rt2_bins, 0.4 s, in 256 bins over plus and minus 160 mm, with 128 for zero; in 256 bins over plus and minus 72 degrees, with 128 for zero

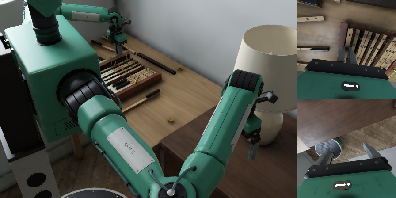R 416 -479 1058, 0 0 -100, 0 -100 0, 110. L 480 498 861, 0 1 -100, 18 -98 -1, 11. Base. Camera -146 -1037 1824, 36 71 -61, 87 -49 -5

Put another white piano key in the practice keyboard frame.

0 128 128 128 128 128 128 0 128 128 123 128 128 128 254 128 128 128
